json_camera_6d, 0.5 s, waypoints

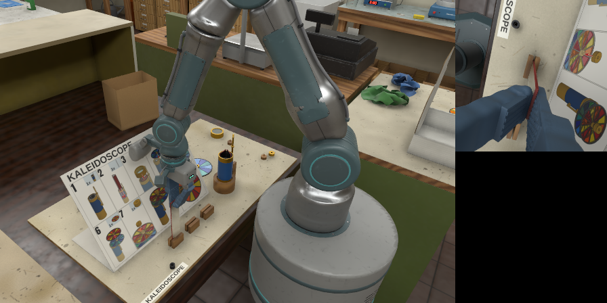R -144 143 975, -5 82 57, -80 -37 47, 2. Camera 849, 5 -82 -57
{"arm": {"position": [-0.144, 0.143, 0.975], "rotation": [-0.597, 0.431, -0.676, -0.800, -0.372, 0.470], "gripper": 0.002}}

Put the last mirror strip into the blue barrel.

{"arm": {"position": [-0.130, 0.059, 0.939], "rotation": [-0.447, 0.488, -0.750, -0.893, -0.290, 0.344], "gripper": 0.000}}
